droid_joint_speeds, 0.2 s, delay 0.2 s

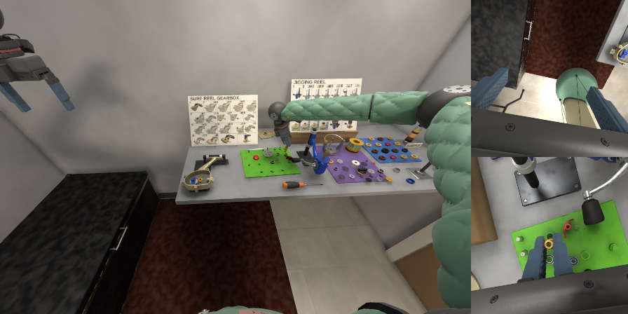R joints 96 43 -112 94 -102 92 -35, 817 -339 902, -2 -43 -90, -100 6 0, 11. L joints 128 76 -107 113 106 -105 37, 603 499 1233, 0 0 -100, 0 -100 0, 110. Torso joints 657. Base. Head -4 41. Camera 129 -4 1427, 75 -5 -66, -7 -100 0

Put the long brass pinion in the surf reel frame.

[-0.10, 0.12, 0.24, 0.37, 0.31, -0.42, 0.19, 1.00, 0.00, -0.01, 0.00, -0.01, 0.00, -0.01, 0.00, 0.00, -0.005, 0.000, 0.000, 0.00, 0.00, 0.00]
